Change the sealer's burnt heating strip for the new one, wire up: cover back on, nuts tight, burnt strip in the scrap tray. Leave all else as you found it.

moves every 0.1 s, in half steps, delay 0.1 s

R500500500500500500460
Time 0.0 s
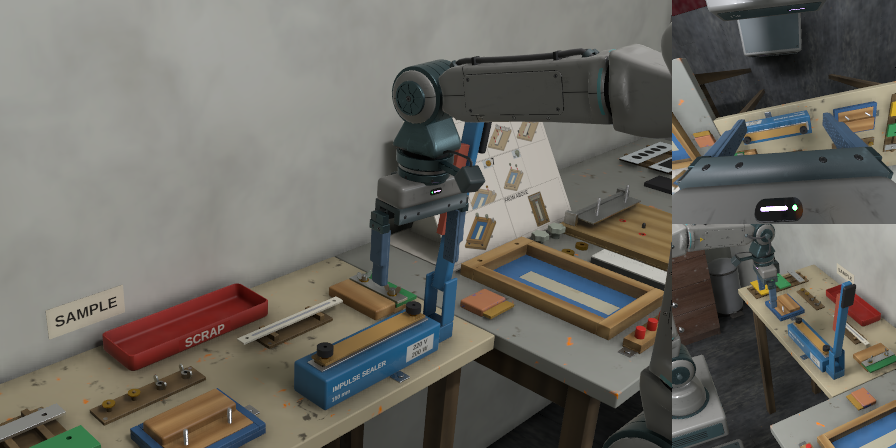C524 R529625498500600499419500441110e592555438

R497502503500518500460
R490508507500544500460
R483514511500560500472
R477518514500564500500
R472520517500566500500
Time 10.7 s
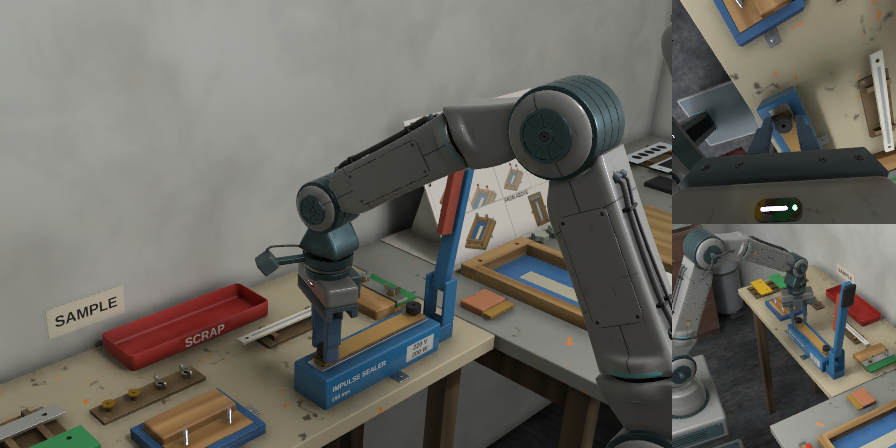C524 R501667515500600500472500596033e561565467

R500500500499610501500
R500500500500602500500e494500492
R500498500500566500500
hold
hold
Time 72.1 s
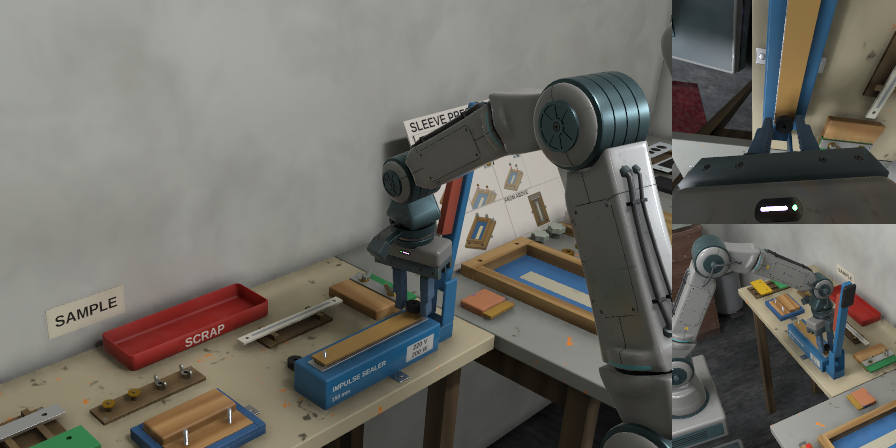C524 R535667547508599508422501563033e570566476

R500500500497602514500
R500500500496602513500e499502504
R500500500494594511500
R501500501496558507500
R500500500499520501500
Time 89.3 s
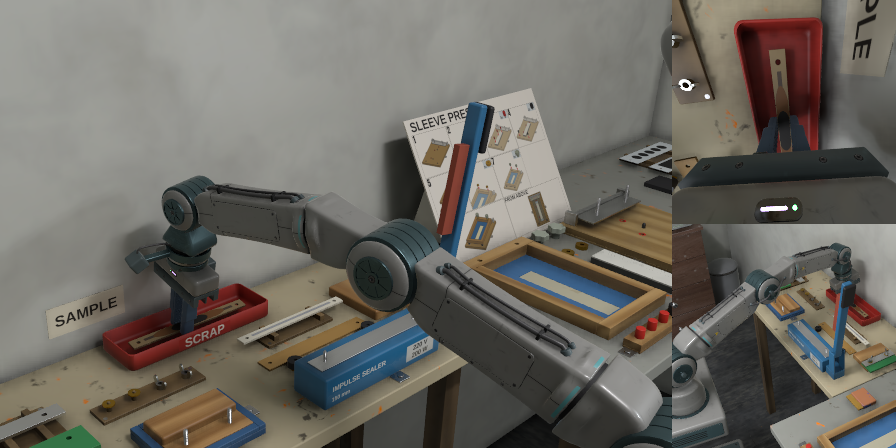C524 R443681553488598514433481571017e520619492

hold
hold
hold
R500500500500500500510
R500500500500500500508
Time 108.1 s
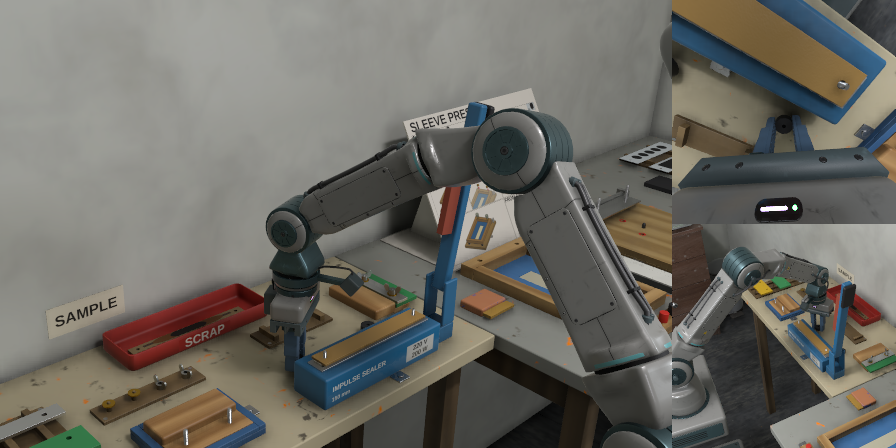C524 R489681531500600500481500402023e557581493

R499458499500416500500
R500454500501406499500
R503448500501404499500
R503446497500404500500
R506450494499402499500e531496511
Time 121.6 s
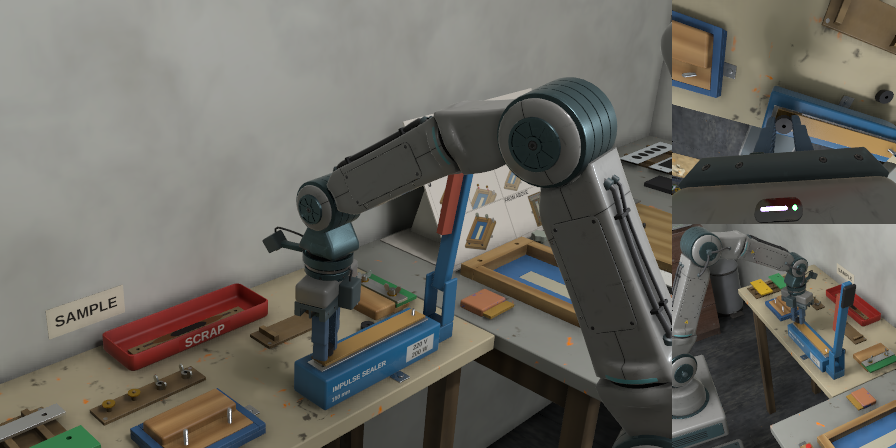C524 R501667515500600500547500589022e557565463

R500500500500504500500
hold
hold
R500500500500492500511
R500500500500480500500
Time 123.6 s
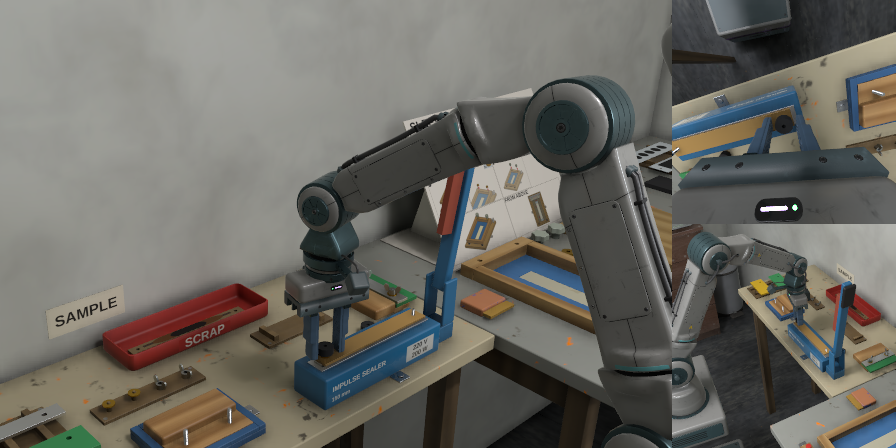C524 R500667515500600500420500440033e566566473

R500500500499390499500
R499500499499392499500
R499500501501392499500
R500500500501390499500
R500500500500390500500
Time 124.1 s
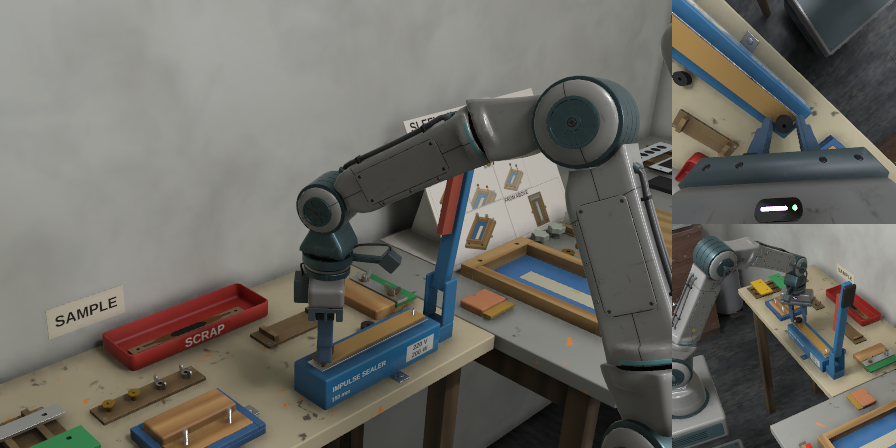C524 R500667515500600500509500400033e569567478

R501500501500392500500e520508528
R501500501500392500500
R500500500500390497500
R500500500501390499500
R500500500500392500500
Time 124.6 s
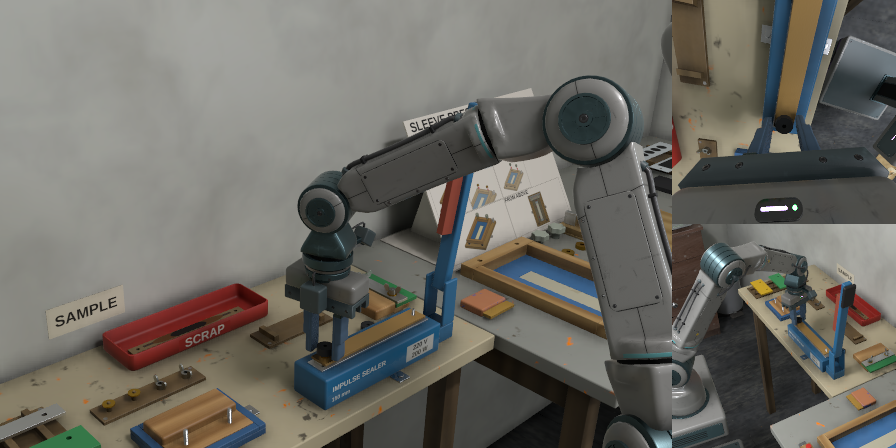C524 R500667515500600500590500456033e574569486

R500500500500392500500
R500500500500390500500e521522538
R500500500501390499500
R501500501501392499500
R499500499499398499500
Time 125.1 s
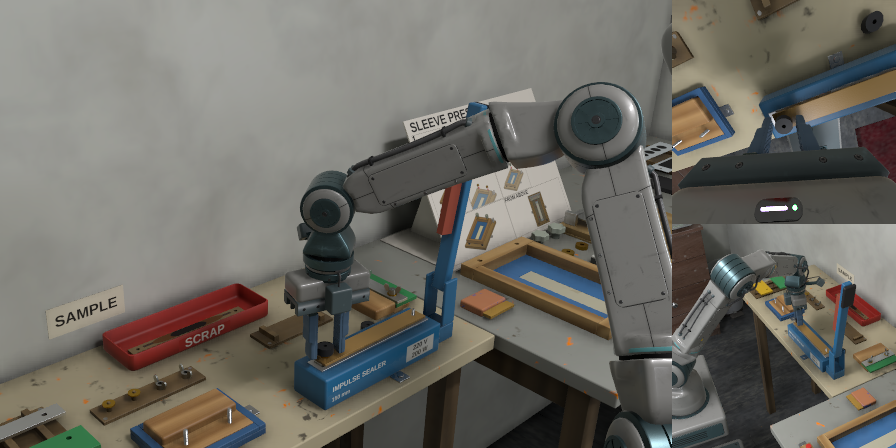C524 R500667515500600500578500562033e580575496

R500500500499436499500
R501500501500478500500
hold
hold
R500500500500508500467
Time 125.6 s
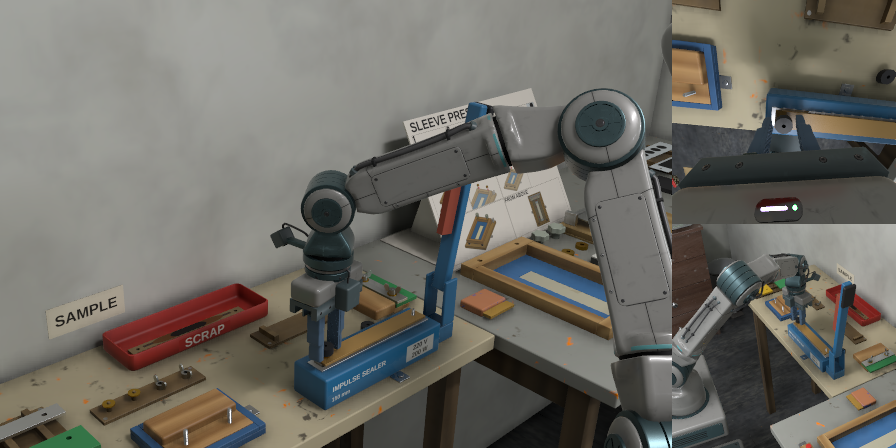C524 R500667515500600500558500582033e582578499

R499500499500520500500
R500500500500554500500
R500500500500590500500
R500500500500606500500
R500500500501608501500
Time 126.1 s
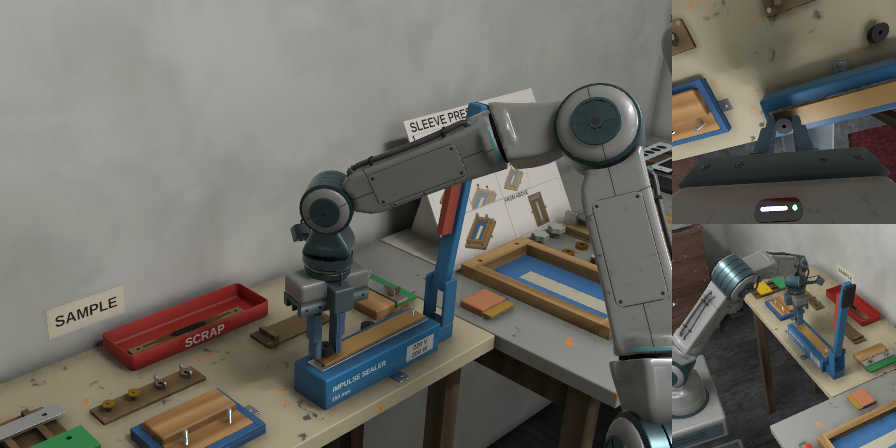C524 R500667515500600500589500545023e579575495

R500500500501608501500
R499500499500610503500
R499500499500610503500
R499500499500610503500
R499500499499608501500e486490477
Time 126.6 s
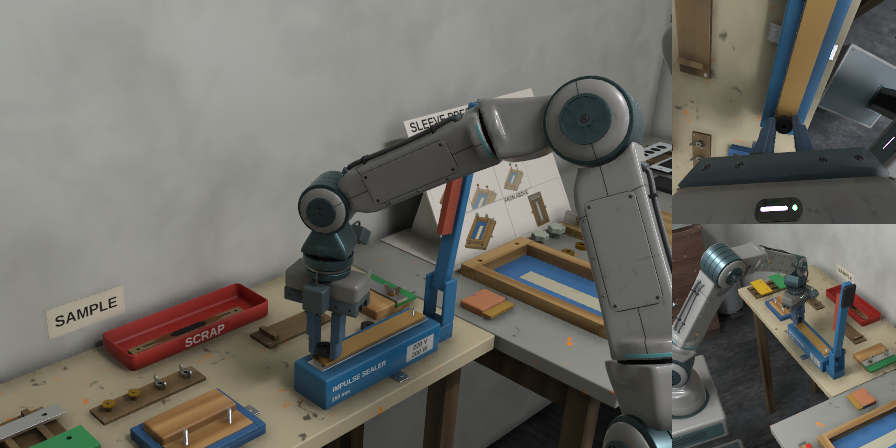C524 R501667515500600500585500447023e574570486

R500500500500608500500
R500500500500610500500
R500500500501610501500
R500498500501608501500
R499498499501608501500
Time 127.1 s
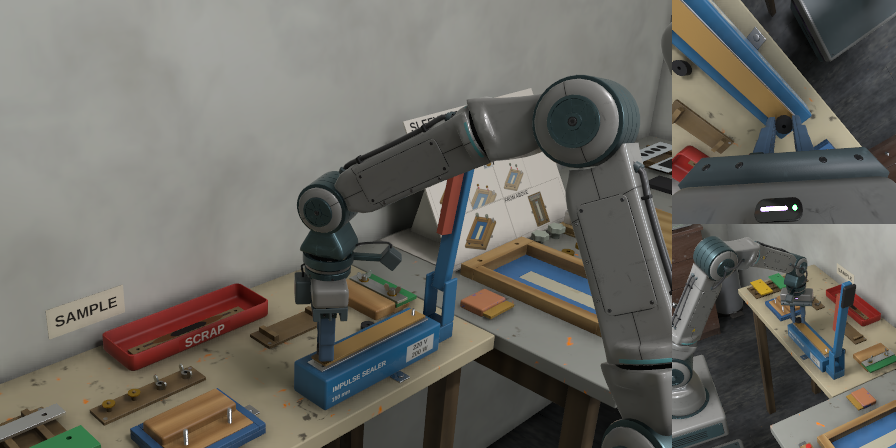C524 R501667515500600500499500400023e570567479

R499498499500610500500
R500498500499610501500
R500498500499608501500
R500498500501608501500
R500498500501610501500
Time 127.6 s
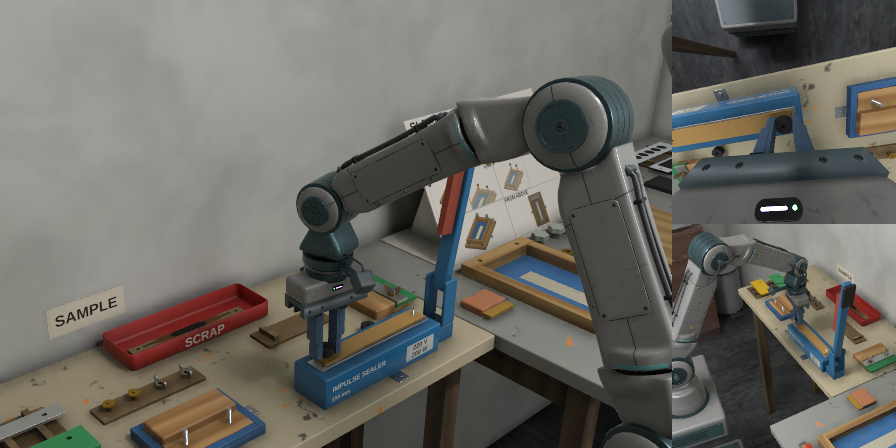C524 R501667515500600500415500448023e566566474

R500498500499610501500
R500500500499610501500e493500490
R500500500500610500500
R500500500500610500500
R500500500501608501500
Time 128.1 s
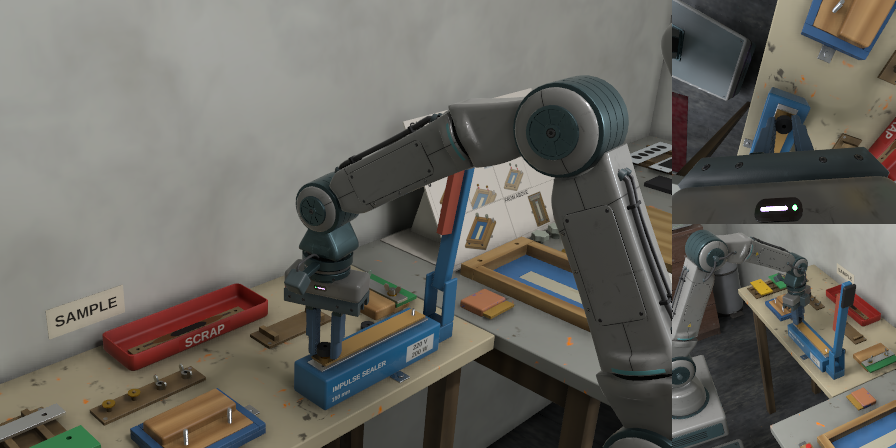C524 R501667515501600500417501555022e562565469

R500500500500608503500
R500500500500610503500
R500500500500610500500
R500500500500610500500
R501500499500610500500
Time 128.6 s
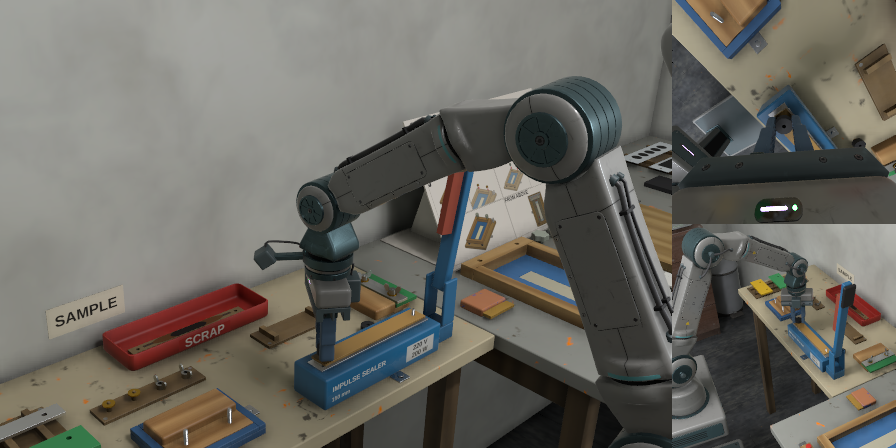C524 R501667515500600500493500600022e559565466

R501500499500602500500
R501500499499564501500
hold
hold
R501500499500500500500
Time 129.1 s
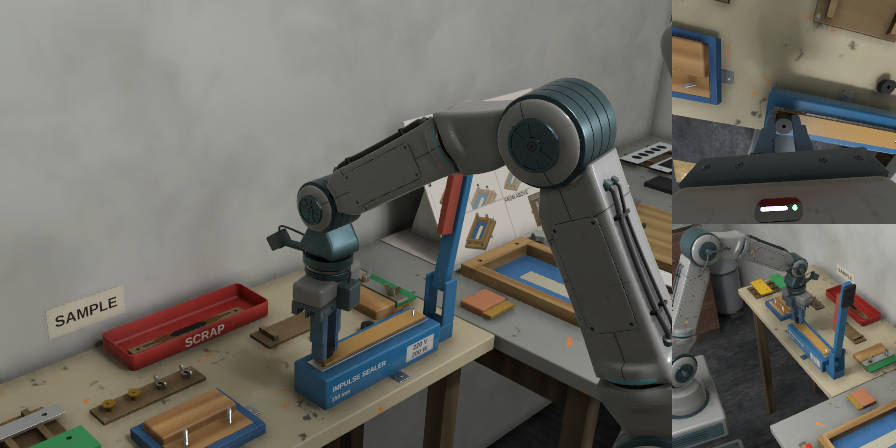C524 R501667515500600500550500586022e557565463

hold
hold
R501500499500492500511
R501500499500478500500
R500500500500444500500
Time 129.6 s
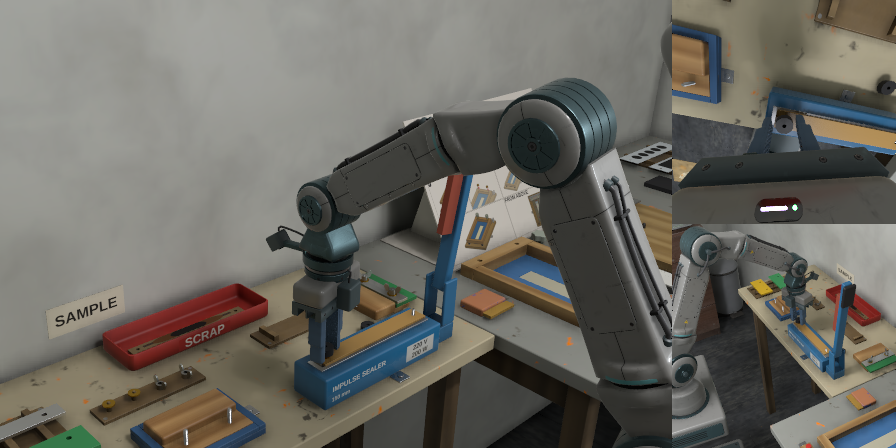C524 R501668515500600500547500588033e557565463

R500500500500410500500
R500500500500394500500
R501500501500390500500e516500521
R500500500500390500500
R500498500500390500500
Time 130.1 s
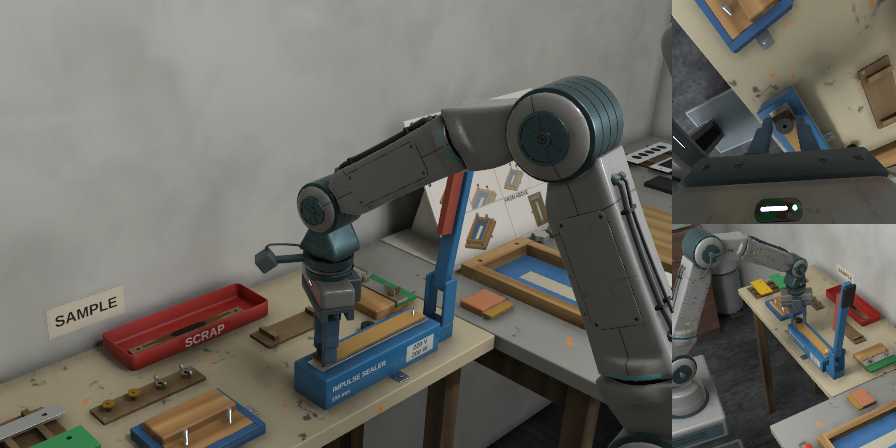C524 R501668515500600500463500593033e560565466

R500498500501390499500
R500500500501392499500
R500500500500392500500
R500500500499390499500
R501500501501390499500
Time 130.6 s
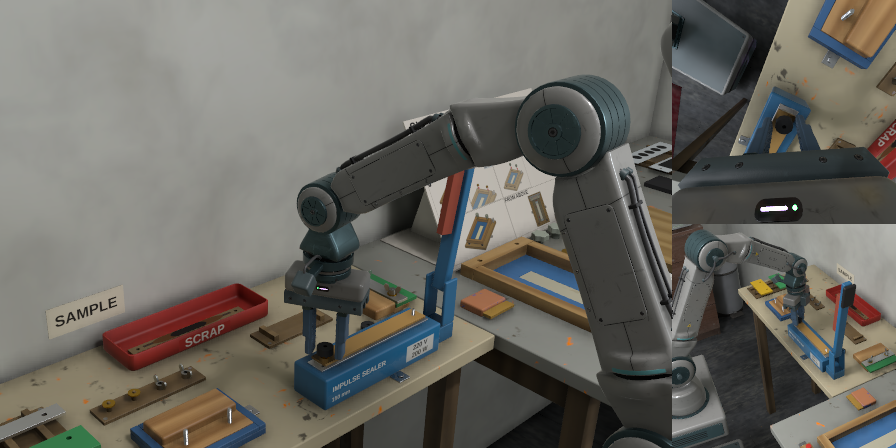C524 R501667515500600500402500518033e563565470

R500500500501390499500
R501500499500390500500e516504521
R500500500499392499500
R501500501501392499500
R499500499501390499500
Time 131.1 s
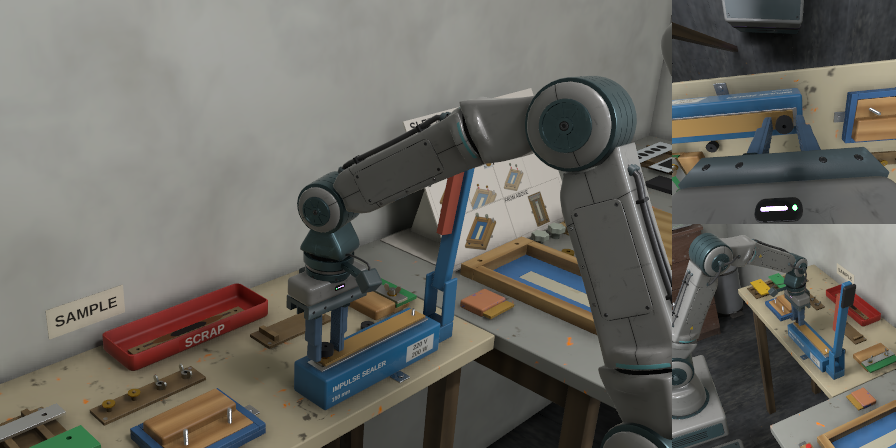C524 R501667515500600500434500425033e567566474

R500500500500390500500
R500500500499392499500
R501500499501392499500
R500500500501390499500e518508527
R500500500500390500500
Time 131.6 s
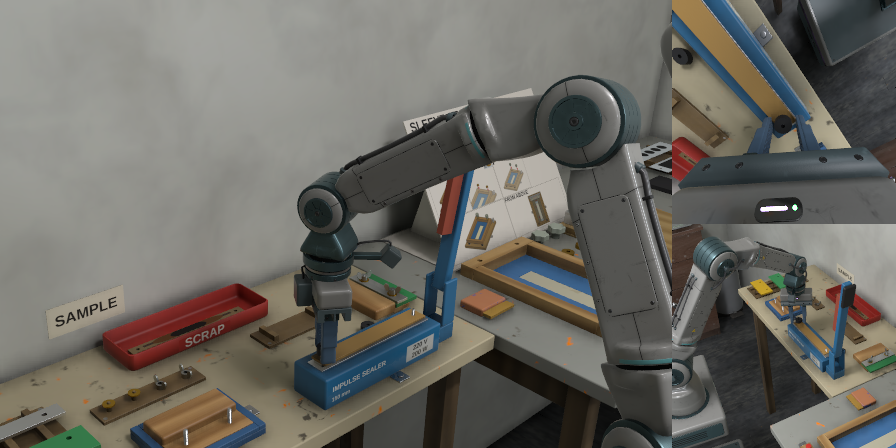C524 R501667515500600501529501404033e570567479

R500500503500392500500
R500500500501392499500
R500500500501390499500
R500500500499390499500
R501500499499392499500
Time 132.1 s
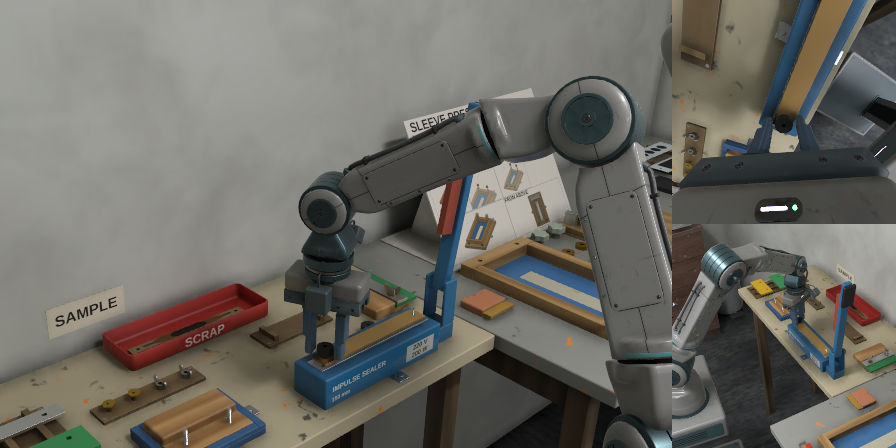C524 R500667515500600500597500476033e575570486

R500500500500392500500e521520538
R500500500500390500500
R501500501501390499500
R500500500501398499500
R500500497500436500500
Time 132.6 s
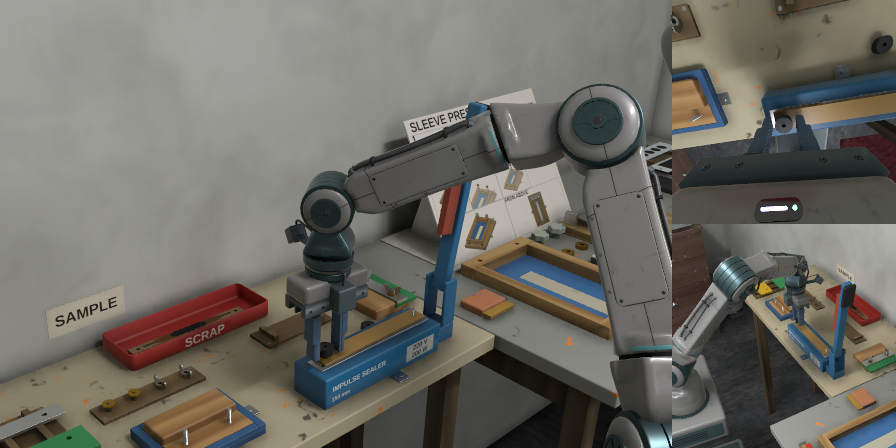C524 R501667515500600500572500570033e580575496

hold
R500500500
hold
R500500500500502500467
R500500500500506500500
